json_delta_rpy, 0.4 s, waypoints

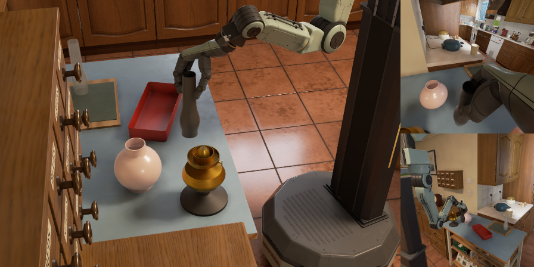R 655 31 1081, 37 23 -90, 53 -85 0, 33, tips 20 27 149, 27 79 150, 5 79 150, -16 73 146. Base. Camera 1162 1243 1964, -32 -71 -62, -91 42 -1

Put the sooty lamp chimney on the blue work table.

{"arm": {"position": {"x": -15.2, "y": -36.7, "z": -73.4}, "rotation": {"roll": 0.3, "pitch": 0.1, "yaw": -2.6}, "grip": 0.16, "thumb": {"thumb_x": 1.0, "thumb_y": 10.7, "thumb_z": -1.9}, "index": {"index_x": -0.3, "index_y": -5.7, "index_z": -1.5}, "middle": {"middle_x": 0.3, "middle_y": -4.8, "middle_z": -1.8}}}
